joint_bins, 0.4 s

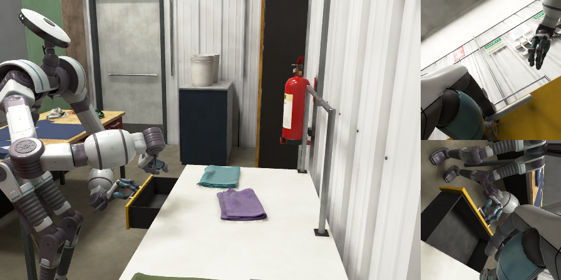R joints 70 51 -50 92 -66 84 26, 690 -194 937, 39 68 -62, -92 31 -24, 25, tips 22 36 153, 30 81 154, 6 81 155. L joints 34 30 -82 90 -108 -89 123, 495 20 732, 99 -7 -11, -11 1 -99, 0, tips 22 -48 151, 29 -64 154, 6 -62 152. Torso joints 486. Base. Camera 1114 -1736 1502, -13 96 -26, 99 13 0

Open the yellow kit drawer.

128 128 128 128 128 128 128 53 128 128 128 128 128 128 128 128 128 124 130 125 132 125 124 124 0 127 126 127 128 129 127 128 128 128 128 128 128 128
